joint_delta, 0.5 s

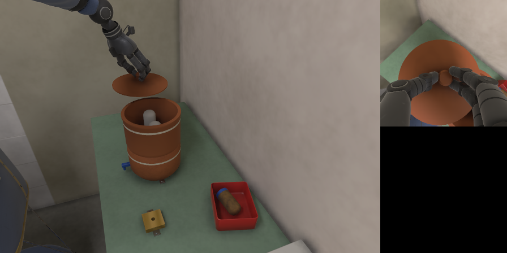R joints 154 7 -116 107 -47 30 -106, 656 189 371, 40 17 -90, 55 -83 9, 19, tips 0 -21 175, 15 20 178, -15 21 177. Torso joints 378. Base. Camera 477 -759 761, 32 76 -56, 92 -38 1

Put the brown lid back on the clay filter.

R491590507574410463504485t500526487i500478491m500477490 B500500500
